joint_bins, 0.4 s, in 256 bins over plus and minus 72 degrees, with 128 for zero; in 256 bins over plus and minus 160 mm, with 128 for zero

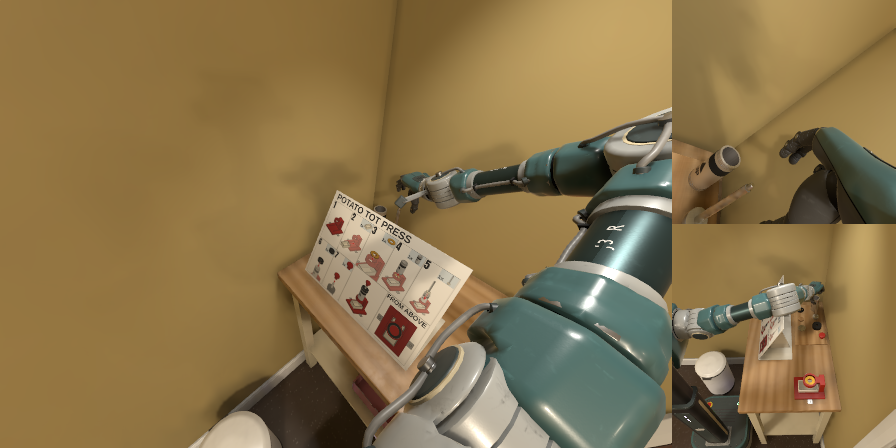R joints 17 115 -54 98 9 -19 102, 428 -671 219, 24 -36 -90, 84 -38 38, 75, tips 15 2 125, 24 91 125, 7 92 125, -10 40 66, -21 39 60. Torso joints 715. Base. Camera 114 -65 647, 57 -52 -64, -68 -73 0

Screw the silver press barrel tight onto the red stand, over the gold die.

82 117 178 106 167 124 103 198 128 128 128 128 128 128 128 128 128 128 128 128 128 128 128 127 128 128 128
